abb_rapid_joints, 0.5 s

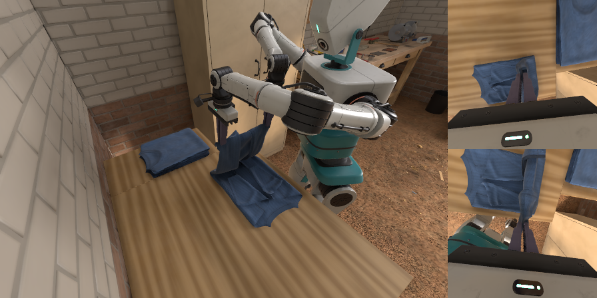R joints 128 12 -101 117 -59 78 66, 294 -23 268, 5 -9 -99, 50 -86 10, 6. L joints 115 27 -105 89 -69 82 -91, 498 95 269, 6 -8 -99, 50 -86 10, 7. Torso joints 392. Base. Camera 488 737 743, 1 -78 -63, -100 3 -5
T_ROB_R: MoveAbsJ [128.3,12.5,-101.3,117.3,-58.9,78.2,66.5], vmax, fine, tool0;
T_ROB_R: g_MoveTo 6.3;
T_ROB_L: MoveAbsJ [114.6,26.9,-104.6,88.9,-68.5,81.9,-91.0], vmax, fine, tool0;
T_ROB_L: g_MoveTo 6.6;
Set_torso [392.2];
Set_base [0.0,0.0,0.0];

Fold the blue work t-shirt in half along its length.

T_ROB_R: MoveAbsJ [122.3,0.8,-104.1,117.0,-65.5,66.5,76.9], vmax, fine, tool0;
T_ROB_R: g_MoveTo 4.6;
T_ROB_L: MoveAbsJ [111.5,36.8,-109.9,101.6,-74.8,79.0,-89.2], vmax, fine, tool0;
T_ROB_L: g_MoveTo 6.7;
